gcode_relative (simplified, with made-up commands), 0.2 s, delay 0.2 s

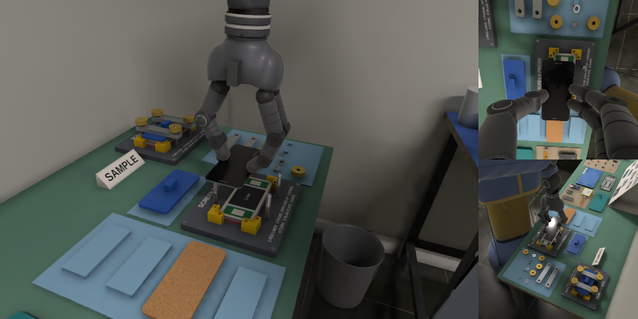R 491 118 919, 0 1 -100, -77 -64 -1, 36, tips 0 -30 177, 15 29 178, -15 29 178. Camera 114 341 1157, 75 -44 -50, -49 -87 4

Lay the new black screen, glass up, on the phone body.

G91 G1 X0.0 Y-2.3 Z-20.9 A0.0 B0.0 C0.0 S20.9
